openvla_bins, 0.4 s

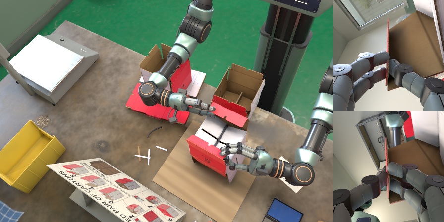R 152 -5 1037, 92 24 -32, 24 30 92, 0, tips 0 -7 144, 12 6 146, -12 5 146. L 180 135 956, -96 -26 9, -17 82 54, 0, tips 0 5 145, 12 -7 146, -12 -8 146. Base. Camera 1151, -12 -51 -85

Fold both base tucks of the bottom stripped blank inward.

128 128 130 140 133 124 0 128 128 128 128 128 128 128 128 128 127 129 129 115 123 133 0 128 128 128 128 128 128 128 128 128 128 128 128
